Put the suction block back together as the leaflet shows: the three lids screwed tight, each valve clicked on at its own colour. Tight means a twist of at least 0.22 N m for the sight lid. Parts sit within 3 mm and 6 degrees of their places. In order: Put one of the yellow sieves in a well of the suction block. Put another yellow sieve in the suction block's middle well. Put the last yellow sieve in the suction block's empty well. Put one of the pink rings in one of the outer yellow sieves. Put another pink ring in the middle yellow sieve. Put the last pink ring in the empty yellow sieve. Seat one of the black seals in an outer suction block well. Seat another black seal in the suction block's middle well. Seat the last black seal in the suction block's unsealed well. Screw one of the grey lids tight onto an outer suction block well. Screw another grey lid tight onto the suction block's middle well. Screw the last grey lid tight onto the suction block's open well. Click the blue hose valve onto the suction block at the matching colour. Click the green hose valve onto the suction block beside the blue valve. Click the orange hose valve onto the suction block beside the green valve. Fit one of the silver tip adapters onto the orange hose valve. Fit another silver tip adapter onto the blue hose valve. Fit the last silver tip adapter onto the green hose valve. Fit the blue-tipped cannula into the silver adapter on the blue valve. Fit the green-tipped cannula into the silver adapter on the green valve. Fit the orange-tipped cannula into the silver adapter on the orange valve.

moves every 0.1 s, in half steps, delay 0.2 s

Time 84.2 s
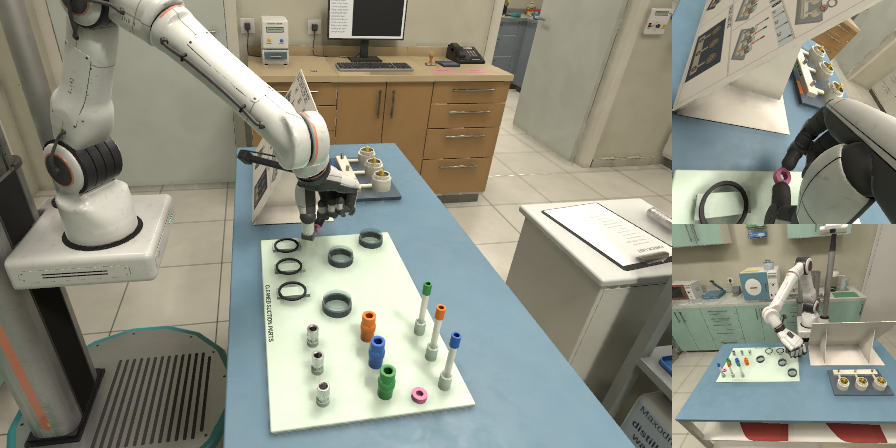C531 R495629452500600500536500593007t524546654i525586656m509563594r486559584l469558576e403518454

R500498503
hold
R498500501
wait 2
R503490508500504500500
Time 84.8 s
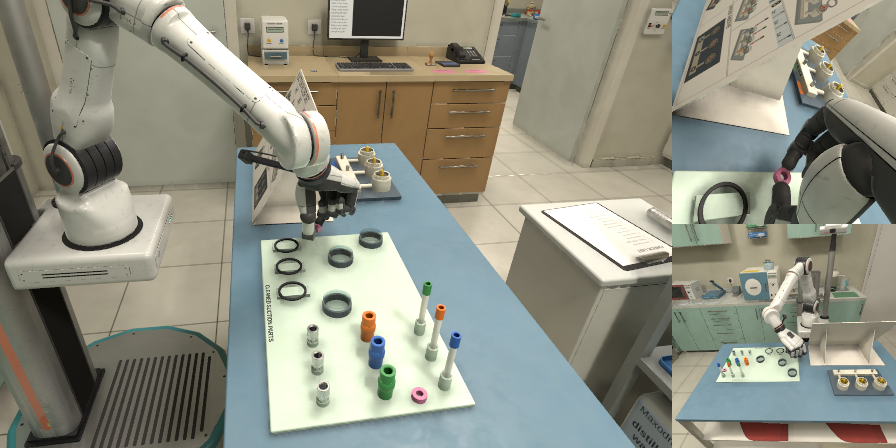C531 R495629452500600500536500593007t524546654i525586656m509563594r486559584l469558576e403518454

R513482518500508500500
R525468531498512501500
R536456543498516501500
R544444554499520498500
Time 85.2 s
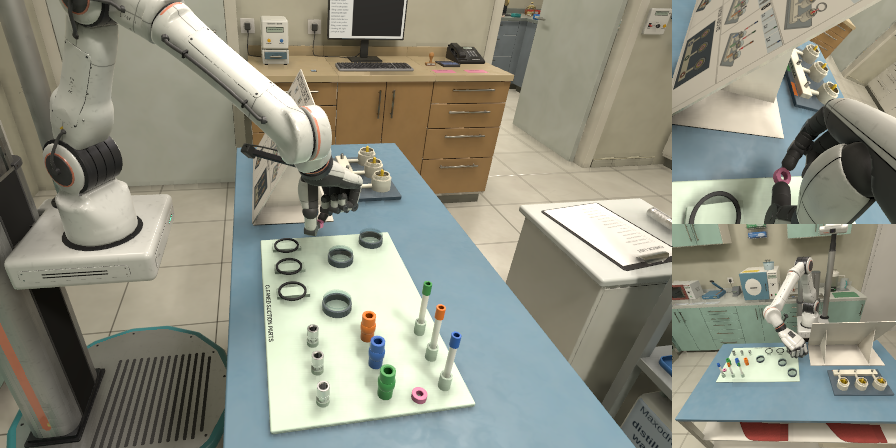C531 R497627455500600500539500592007t524546654i525586656m509563594r486559584l469558576e403517455

R550438560499524498500
R554434565499526498500
R552438566499526498500
R552444569500526497500
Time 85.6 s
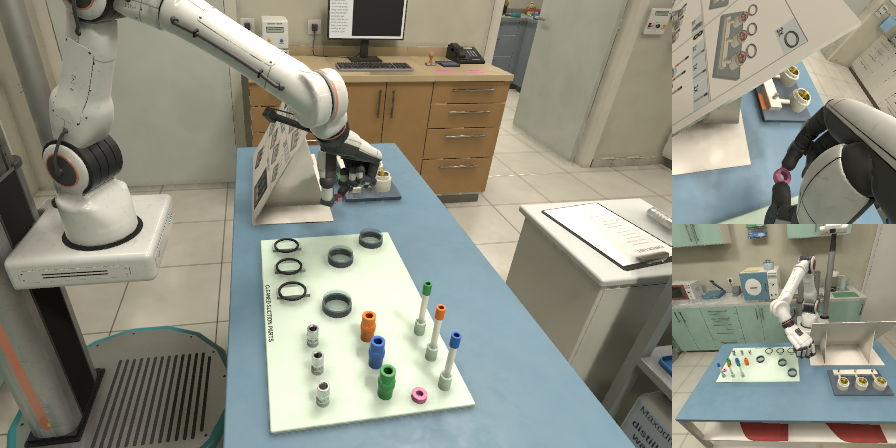C531 R507615467498600499554501584007t524546654i525586656m509563594r486559584l469558576e401516459

R551452574500526497500
R548466584500524497500
R544484589499524496500
R539500595498526497500
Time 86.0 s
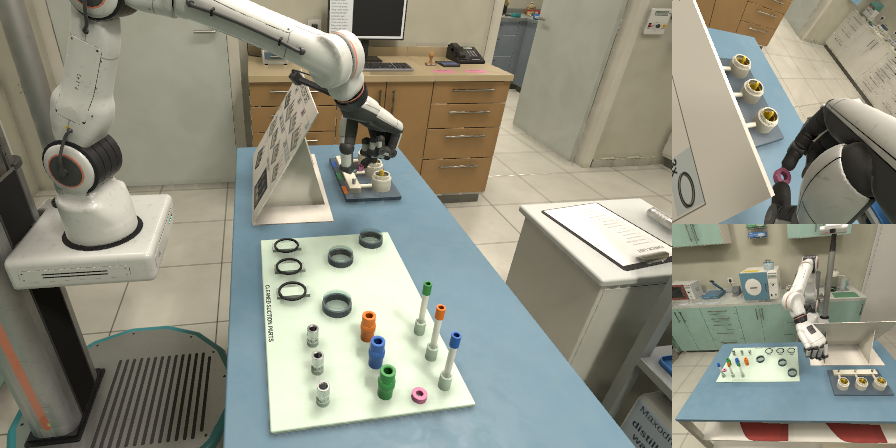C531 R519604482497600499569503573007t524546654i525586656m509563594r486559584l469558576e401516464

R530512597499526498500
R523522597500526497500
R517532596499524496500
R513538597499524496500
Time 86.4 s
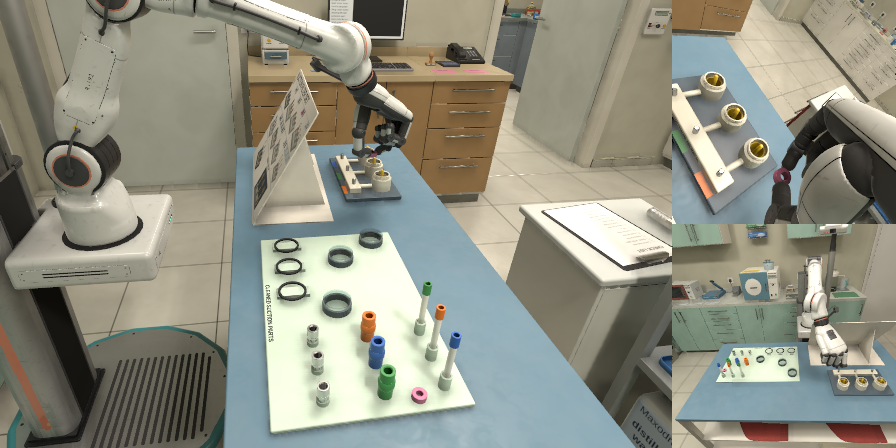C531 R527605502496600498581504558007t524546654i525586656m509563594r486559584l469558576e405517470

R511538593500524497500t501503499i500498500
R509536585500522497500
R508532573500518497500
R506522553500514497500
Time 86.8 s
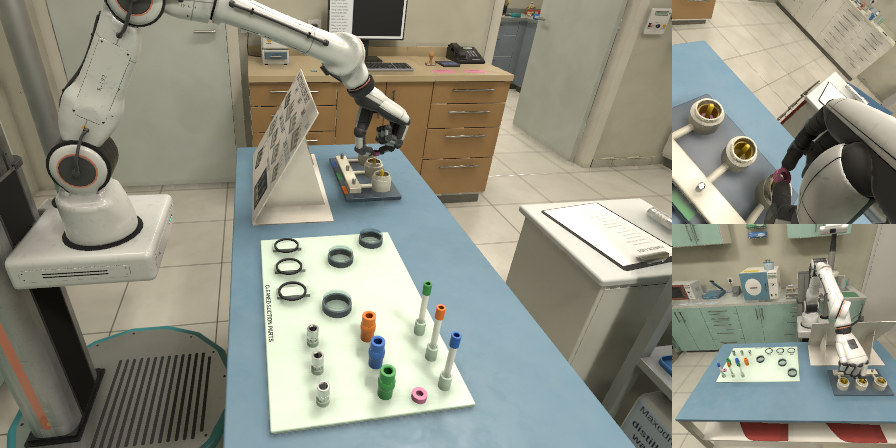C531 R531613523496600499591504542007t525547654i525586656m509563594r486559584l469558576e409520478

R502514533500508497500
R499504513500504497500
hold
hold
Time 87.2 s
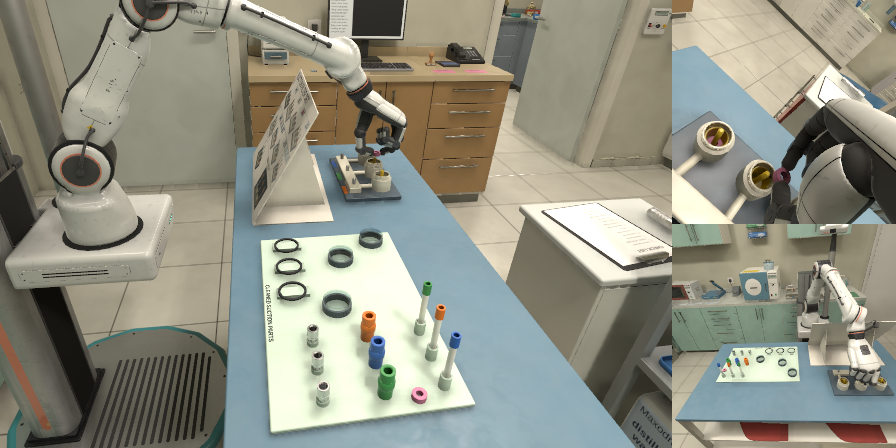C531 R532617533496600499594504534007t525547654i525586657m509563594r486559584l469558576e412522484

hold
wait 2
R499498496
hold
hold
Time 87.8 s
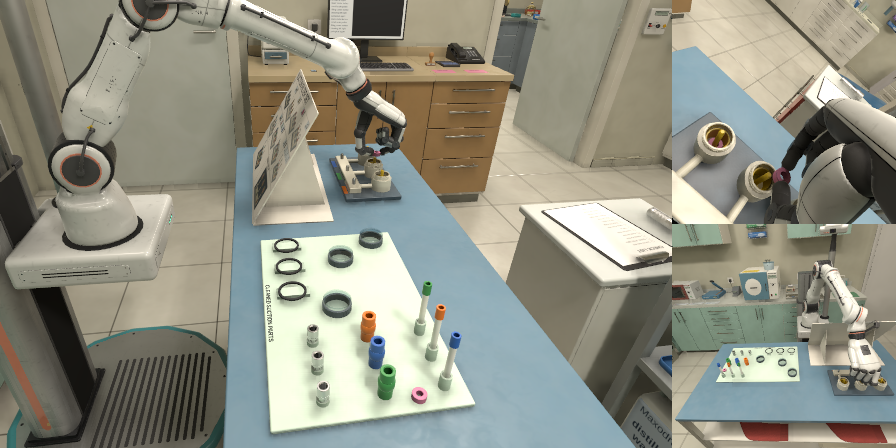C531 R532617533497600499594503533007t525547654i525586657m509563594r486559584l469558576e412522484

hold
R497500502
R494504509501500502500
R495504514
R497504512503500500500
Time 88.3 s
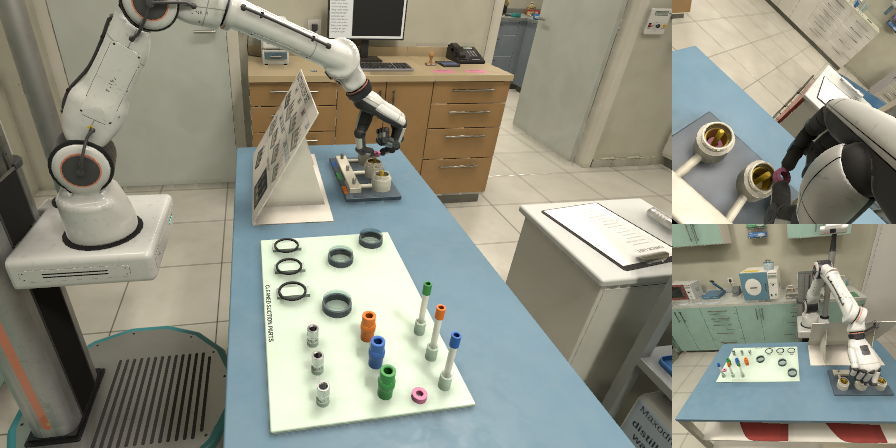C531 R532618533497600499594503533007t525547654i525586657m509563594r486559584l469558576e412523484

R497504507
R496508501
R498508497
R499508498
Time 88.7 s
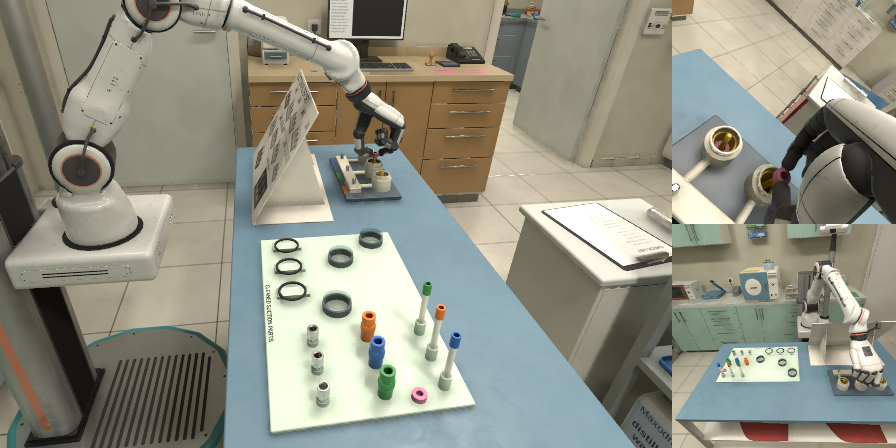C531 R532619536496600500594504533007t525547654i525586657m509563594r486559584l469558576e413523485

R499510498i501497499
R499510498
hold
R498500497
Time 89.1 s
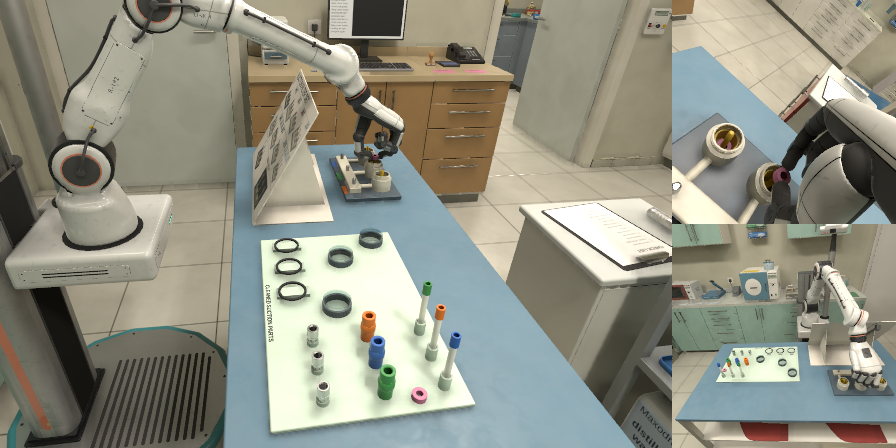C531 R532622536496600500594504533007t525547654i525586657m509563594r486559584l469558576e413523485

hold
hold
Rt500502499
Rt500501500i500499500
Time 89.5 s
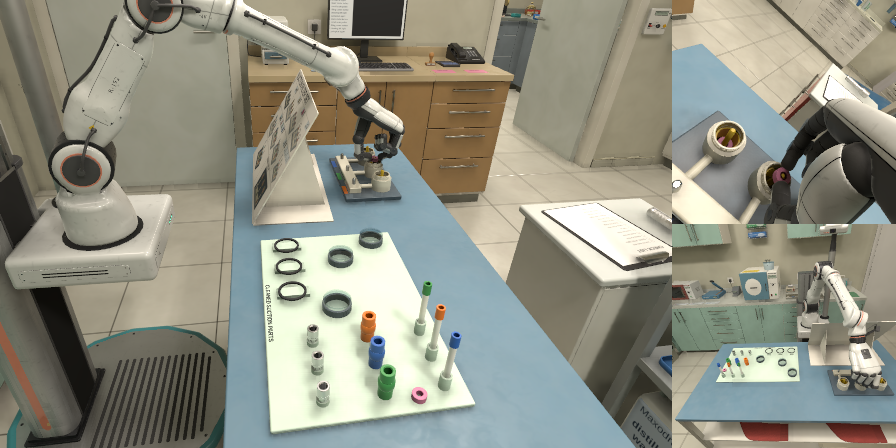C531 R532622536496600500594504533006t525547654i526586657m509563594r486559584l469558576e413524485

Rt500499500i500501500
Rt500499500i500502500
Rt500498500i500502500
Rt500497500i500503500
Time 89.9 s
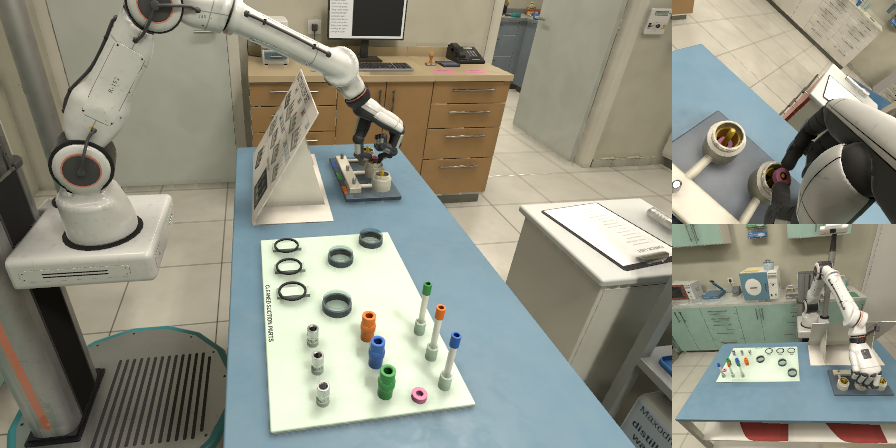C531 R532622536496600500594504533008t525546655i526587657m509563594r486559584l469558576e413524485

Rt500496500i499504500
Rm500499505r500498504l501499503
Rm500499508r500498507l501498506
Rm500500508
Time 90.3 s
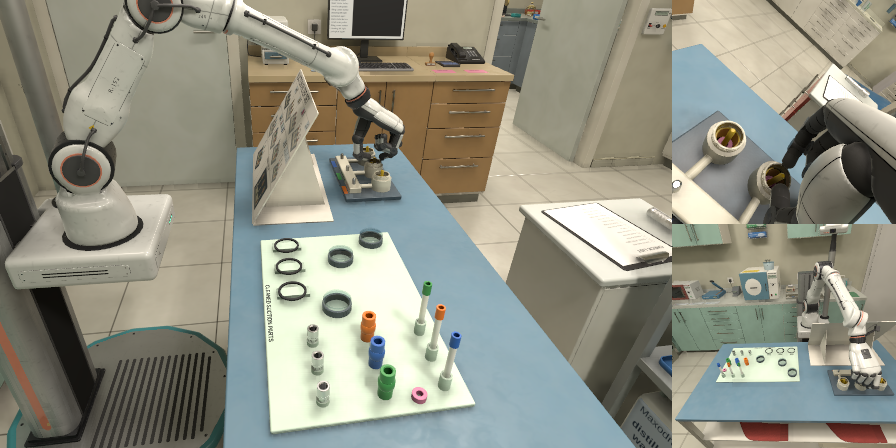C531 R532622536496600500594504533013t525543655i525591657m509563594r486559584l469557576e413524485

R499496498m500500506r500500505l500499505
R499486498r500500503
R498472494m500500502
R498462470500506500500m500500501r500500501
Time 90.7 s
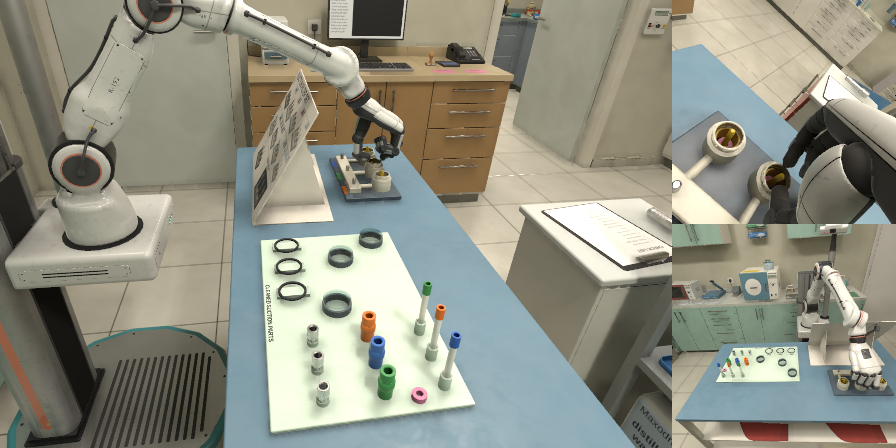C531 R532622536496600500594504533015t525541655i525592657m509562604r486557592l470555583e413524485

R500460438500512500500r500500501
R501460413500516500500m500500501
R500462401497518500500
R500462397497520500500
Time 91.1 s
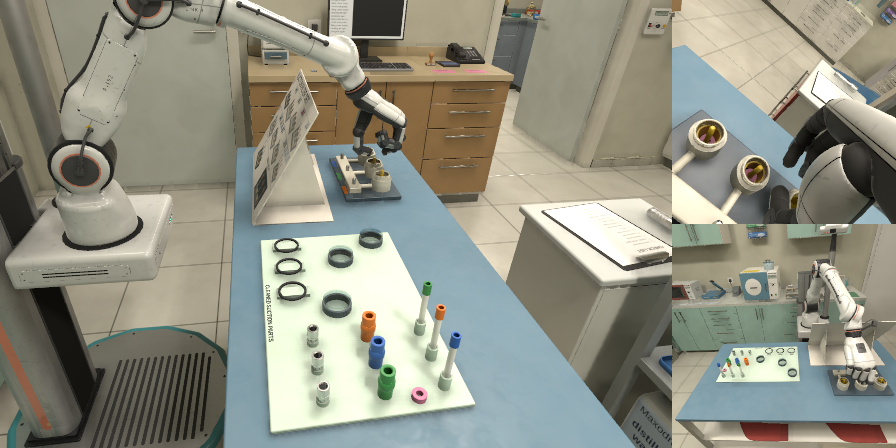C531 R532615527496600501596503528014t525541655i525592657m509562605r486557593l469555584e410521482

R500462394496520501500
R501466396496520501500
R501468396496520501500
R500472394496520501500
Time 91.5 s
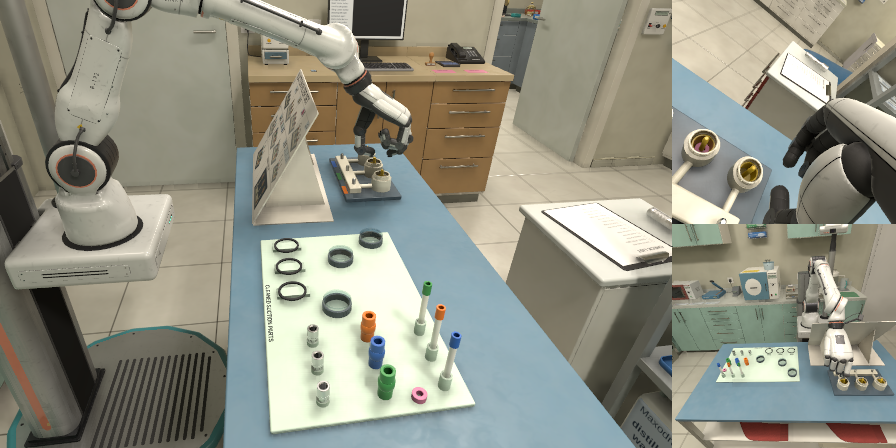C531 R532607505497600500599503513014t525541655i525592657m509562605r486557594l469555584e404517476

R502472393494520499500
R500478394496520501500
R500482394496520501500
R502486393496520501500
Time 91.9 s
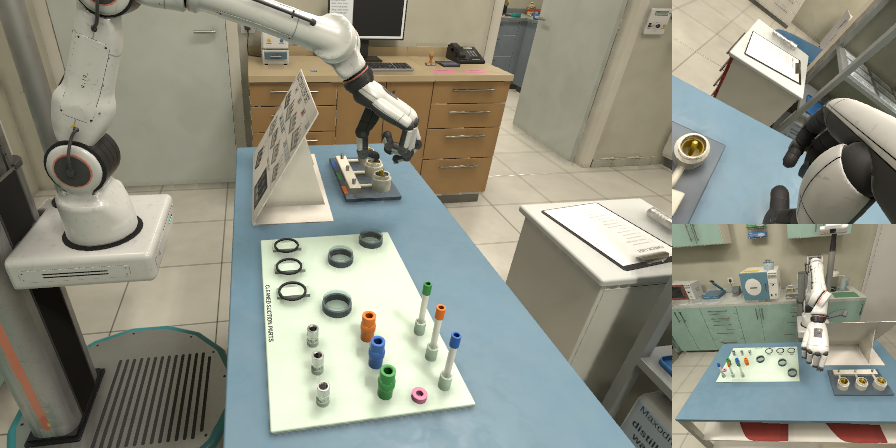C531 R532601483497600498600503498014t525541655i525592657m509562605r486557594l469555584e400516471

R502488390496520501500
R502494393496520501500
R499498392494520499500
R500498391494520499500
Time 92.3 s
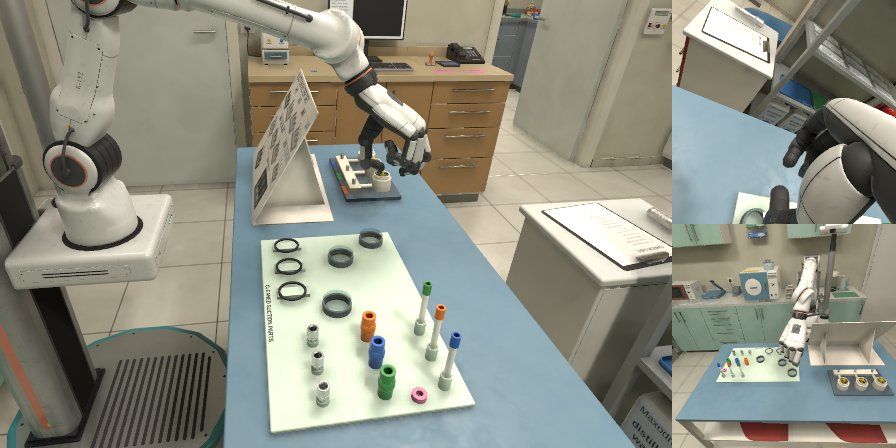C531 R532599460496600498599503483014t525541655i525592657m509562605r486557594l469555584e400515467

R500496391496520501500
R502498390496520501500
R500500394496520501500
R500498394496520501500
